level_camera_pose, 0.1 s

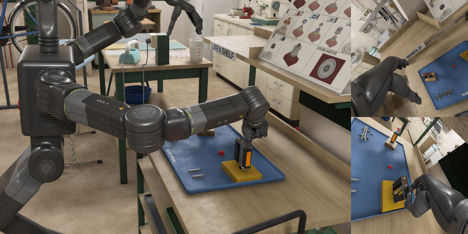R 237 518 1091, 6 100 7, 27 -8 96, 0, tips 18 36 106, 19 56 108, 7 45 63, -10 42 56, -22 42 51. L 35 213 1437, 0 100 0, -96 0 -27, 96, tips 15 12 123, 21 -106 124, 4 -106 125, -13 -107 122, -28 -104 102. Base. Camera 638, 0 36 93, 100 -1 0
R559630523506600507527492596000t500500500i500500500m500500500r500500500l500500500 L509553609500600500404500473096t500500500i500500500m500500500r500500500l500500500 B500500500

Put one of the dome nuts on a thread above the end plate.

R559630522507600506543492590000t502509496i502491495l501500500
